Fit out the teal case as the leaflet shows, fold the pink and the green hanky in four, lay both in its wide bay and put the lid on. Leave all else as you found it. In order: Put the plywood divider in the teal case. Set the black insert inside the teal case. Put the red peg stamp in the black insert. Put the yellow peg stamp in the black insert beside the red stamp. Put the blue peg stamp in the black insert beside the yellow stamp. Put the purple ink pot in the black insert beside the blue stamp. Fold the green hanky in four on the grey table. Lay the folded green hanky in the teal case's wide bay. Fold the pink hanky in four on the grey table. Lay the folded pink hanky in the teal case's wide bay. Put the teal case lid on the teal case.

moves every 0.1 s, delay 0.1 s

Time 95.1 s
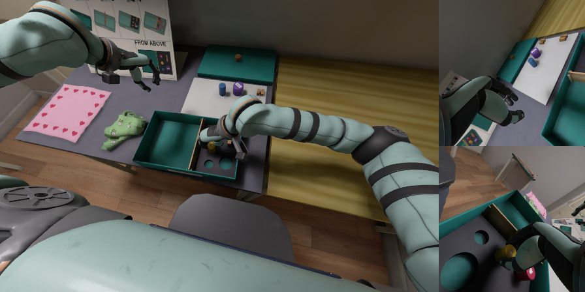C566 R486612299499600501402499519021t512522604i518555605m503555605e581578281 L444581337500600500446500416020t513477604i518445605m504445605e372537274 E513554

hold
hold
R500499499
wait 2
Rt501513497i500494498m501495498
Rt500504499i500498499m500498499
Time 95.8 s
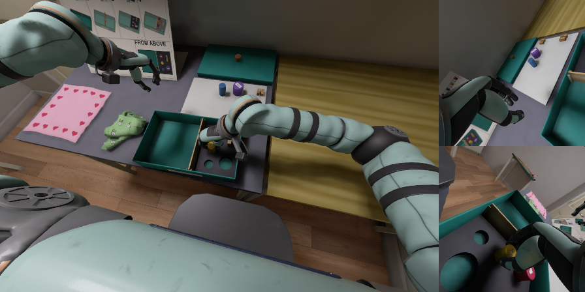C566 R486612299499600501402499519021t512522604i518555605m503556605e581578281 L444581337500600500446500416020t513477604i518445605m504445605e371537274 E513554

Rt500499500i500501500m500501500
Rt500499500i500501500m500501500
Rt500498500i500502500m500502500
Rt500498500i500502500m500503500
Rt500496500i500505500m500506500
Rm500504500
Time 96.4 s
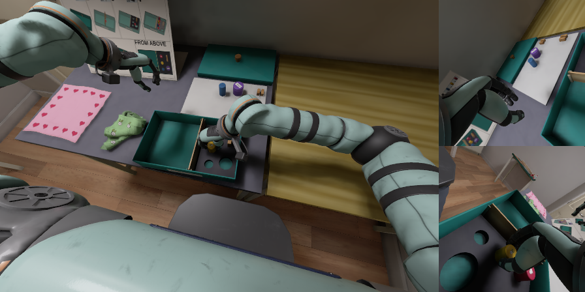C566 R486612299499600501402499519026t512519604i518558605m503558606e581578281 L444581337500600500446500416020t513477604i518445605m504445605e372537274 E513554

hold
Rt501499500
hold
R500494499
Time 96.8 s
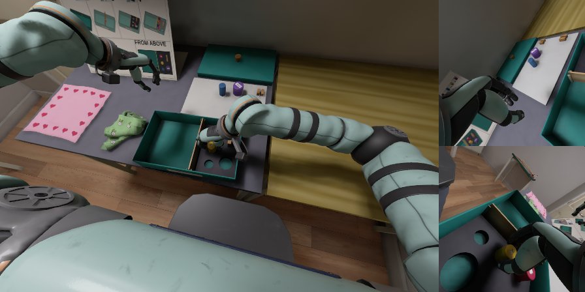C566 R486612299499600501402499519033t512516604i518562605m503562606e581578281 L444581337500600500446500416020t513477604i518445605m504445605e372537274 E513554

R501488500
R501480501
R501473504500501500500e499485508
R503471513500504500500e499483508
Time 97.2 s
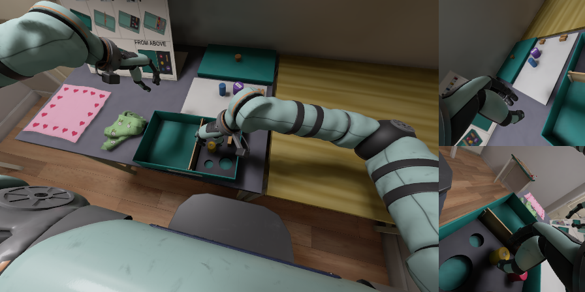C566 R486606300499600501402499519033t513516604i518562605m503562606e581575283 L444581337500600500446500416020t513477604i518445605m504445605e371537274 E513554

R505473524500507500500e499481508
R506481536500510500500e497485507
R507490545500512500500e494491505
R508495549500513500500
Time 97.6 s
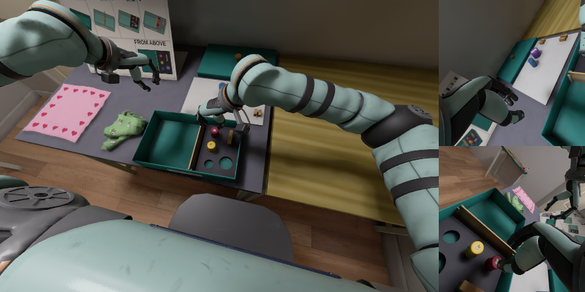C566 R488597313499600501405499531033t513516604i518562605m503562606e580567286 L444581337500600500446500416020t513477604i518445605m504445605e371536273 E513554

R508498550500514500500
R508499550501514500500
R508498550501514500500
R508499551501514500500
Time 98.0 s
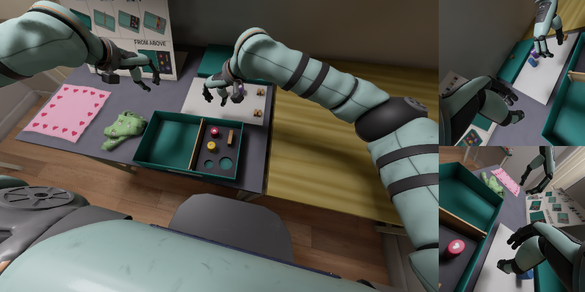C566 R491596335500600500413500549033t513516604i518562605m503562606e576564289 L444581337500600500446500416020t513477604i518445605m504445605e372536273 E513554

R508500550501514500500
R508503546501513499500
R507505541501511499500
R505507528501508500500
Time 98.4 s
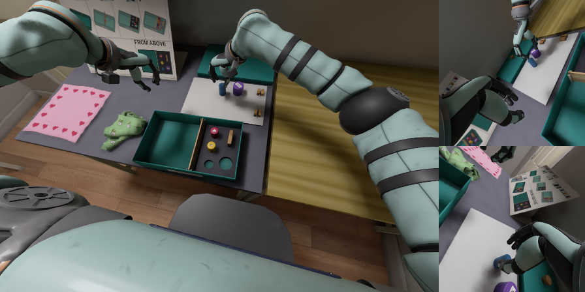C566 R495597357500600499424501566033t513516604i518562605m503562606e567561291 L444581337500600500446500416020t513477604i518445605m504445605e372536273 E513554

R503507516501505500500
R502503507
hold
hold
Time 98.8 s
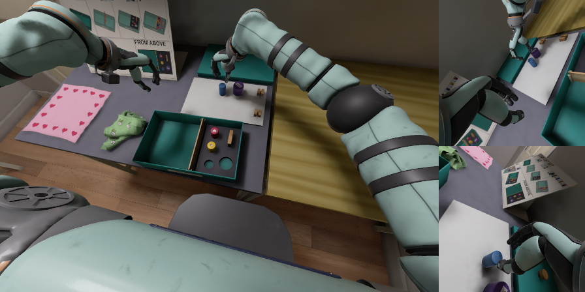C566 R496600364500600499429501570033t513516604i518562605m503562606e560560292 L444581337500600500446500416020t513477604i518445605m504445605e372536273 E513554

hold
R501503498t500497500i499503500m500503500
R501508498
R501513498i500503500
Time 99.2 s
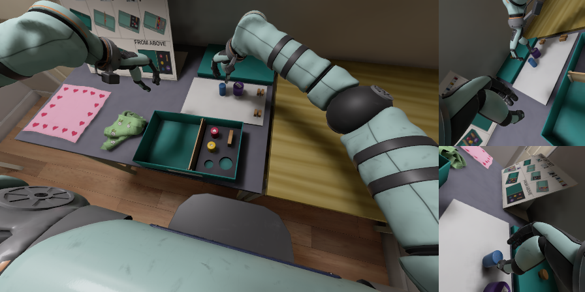C566 R496601364500600500429500570036t513515604i518563605m503564606e560561292 L444581337500600500446500416020t513477604i518445605m504445605e372536273 E513554

R501517498
R500516498
R500513498
R501509499
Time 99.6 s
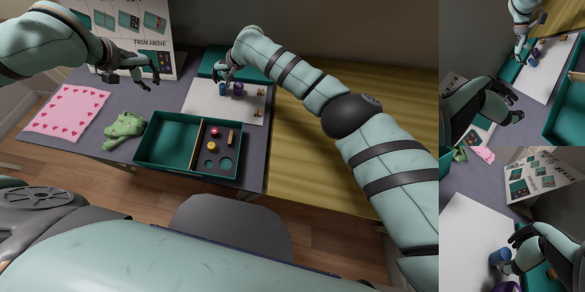C566 R496608363500600500429500570039t513514604i518565605m503565606e559564291 L444581337500600500446500416020t513477604i518445605m504445605e372536273 E513554

R501505499
R501501498
R501499498
hold
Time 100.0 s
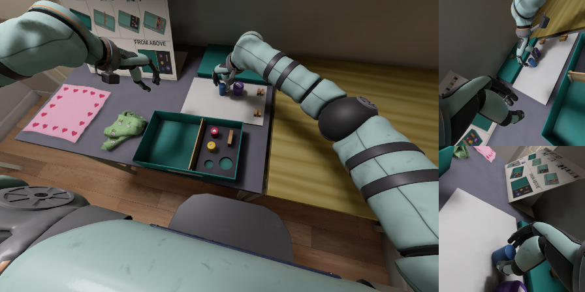C566 R496611364500600500429500570039t513514604i518565605m503565606e559566291 L444581337500600500446500416020t513477604i518445605m504445605e372536273 E513554

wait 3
R500497498
hold
R501498498
hold
hold
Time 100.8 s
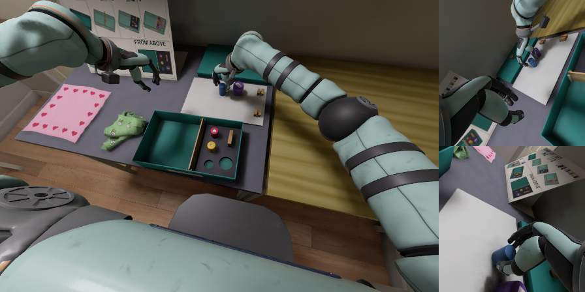C566 R496611363500600500429500570039t513514604i518565605m503565606e559566291 L444581337500600500446500416020t513477604i518445605m504445605e372536273 E513554

Rt500504500i500497500m501497500
Rt500506500i500495500m501494500
hold
Rt500505500i500496500m500494500
Rt500504500i500496500m500494500
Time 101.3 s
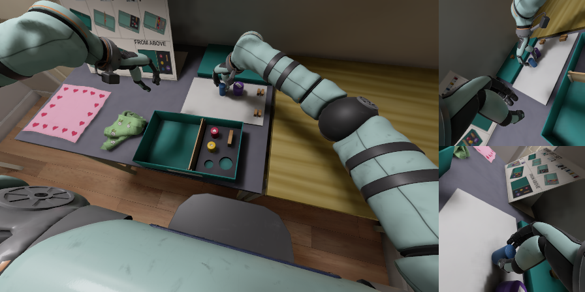C566 R496611363500600500429500570029t513519604i518561605m504560606e559566291 L444581337500600500446500416020t513477604i518445605m504445605e372536273 E513554

Rt500504500i500496500m500494500
Rt500499500i500496500m500499499
Ri500496500
Ri500496500
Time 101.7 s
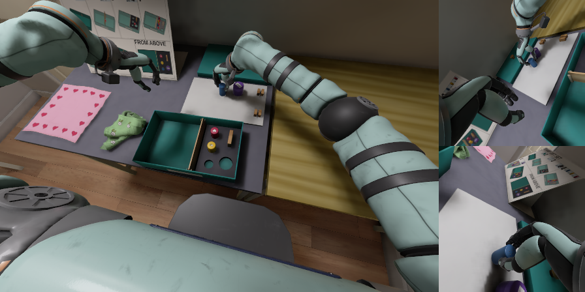C566 R496611363500600500429500570024t513520605i518557605m504556606e559566291 L444581337500600500446500416020t513477604i518445605m504445605e372536273 E513554

Rt500503500i500501500m500499500
Rt501511498i499497499m500497500
Rt501516496i499494498m500495499
R501497498t501512497
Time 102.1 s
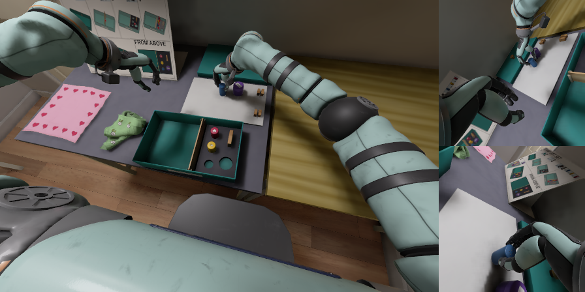C566 R496611363500600500429500570022t513521605i518556605m504556605e559566291 L444581337500600500446500416020t513477604i518445605m504445605e372536273 E513554

R501493498t500513497i500491498m500494498
R501487498t501514496i500490497
R501478498t501515496
R501470498t501517495i499489497m500492497
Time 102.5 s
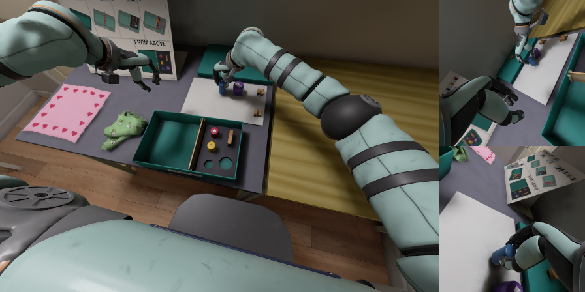C566 R496607363500600500429500570021t513522604i518555605m503556605e560565291 L444581337500600500446500416020t513477604i518445605m504445605e372536273 E513554

R500468492500499500500
R498470484500497500500
R496478470500494500500t501519494i500488496
R494487458500491500500t501521493i500487495m501492497
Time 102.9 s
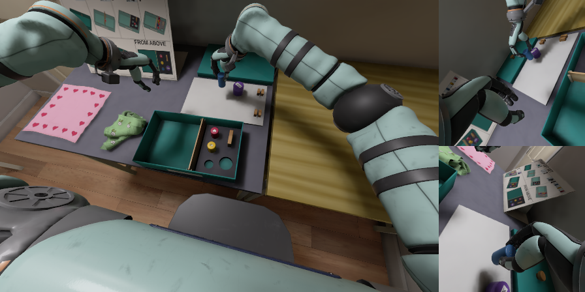C566 R495595358500600500426500568020t513522604i517555605m503555605e563560292 L444581337500600500446500416020t513477604i518445605m504445605e372536273 E513554

R494494450500489500500t501523492i499486495m501491496
R493497446499488501500
R492499445499488500500
R492499445499488500500t502523492
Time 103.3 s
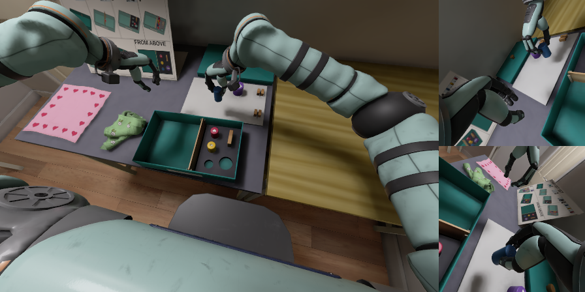C566 R491593337500600501416499555020t513522604i517554605m503555605e573562290 L444581337500600500445500416020t513477604i518445605m504445605e371536273 E513554

R492499445499488500500
R492499444499488500500
R492500444498488500500
R492500445498488500500
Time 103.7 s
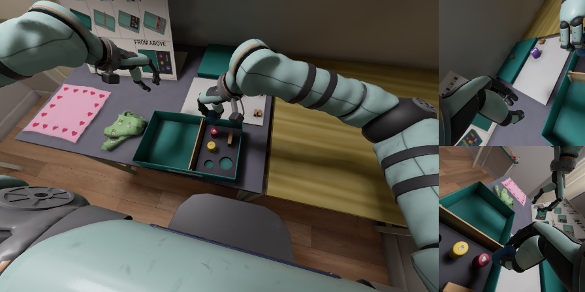C566 R488593313500600501408500539020t513522604i517554605m503555605e579564288 L444581337500600500445500416020t513477604i518445605m504445605e371536273 E513554

R492501446499488500500
R492503449499489500500
R494509459499491500500
R496516471499493500500
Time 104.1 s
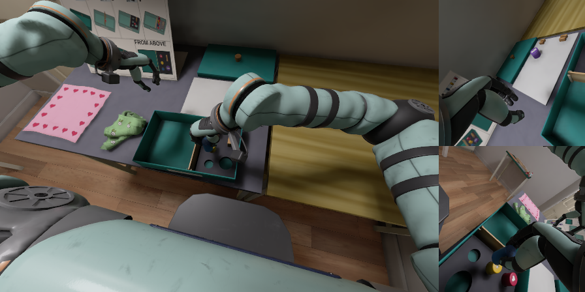C566 R484594291500600500403500524020t513522604i517554605m503555605e579565288 L444581337500600500446500416020t513477604i518445605m504445605e372537274 E513554

R498522483
R499524493
R500519497500499500500
R501512498
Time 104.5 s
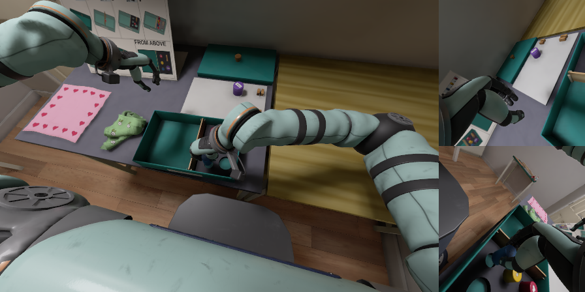C566 R483604285500600500402500519020t513522604i517554605m503555605e578572285 L444581337500600500446500416020t513477604i518445605m504445605e372537274 E513554

R501504499
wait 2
R501499499
hold
R501499500
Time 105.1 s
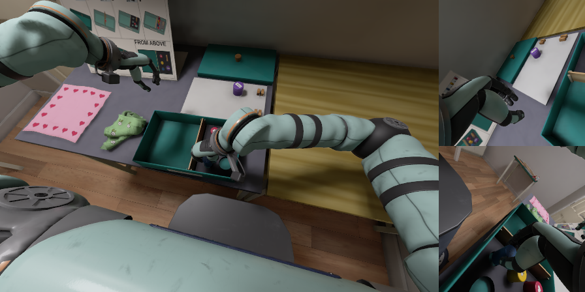C566 R483607285500600500402500518020t513522604i517554605m503555605e578575284 L444581337500600500446500416020t513477604i518445605m504445605e372537274 E513554

hold
R500499499
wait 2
R501500499500500501500
R501501499499500501500
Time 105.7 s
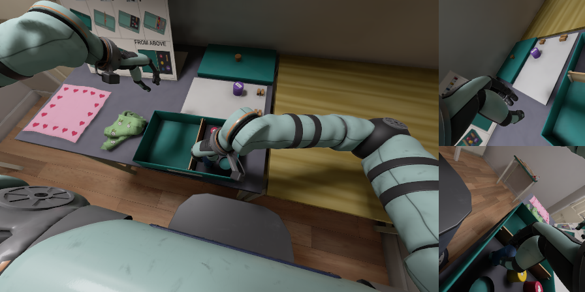C566 R483607286500600500402500518020t513522604i517554605m503555605e578575284 L444581337500600500446500416020t513477604i518445605m504445605e372537274 E513554

R501503499
R500506499
R500507498e499510495
R501507498
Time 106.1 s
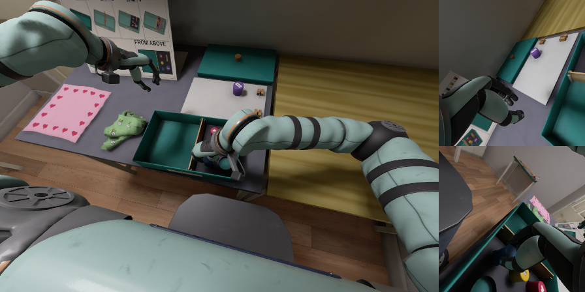C566 R483609286500600499402500518020t513522604i517554605m503555605e579577283 L444581337500600500446500416020t513477604i518445605m504445605e372537274 E513554

R501506499
R501504499
hold
hold
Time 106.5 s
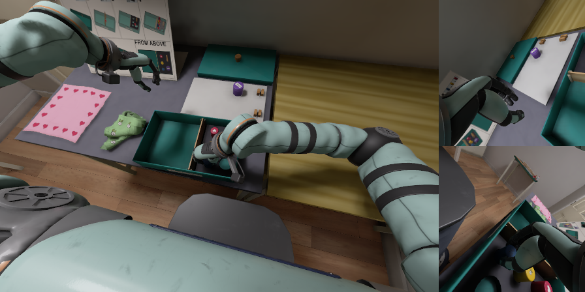C566 R483612286500600499402500518020t513522604i517554605m503555605e579580281 L444581337500600500446500416020t513477604i518445605m504445605e372537274 E513554

Rt501517495i500490497m500493498
Rt500506499i500496499m500498499
Rt500499500i500501500m500501500
Rt500499500i500501500m500501500
Rt500499500i500502500m500502500
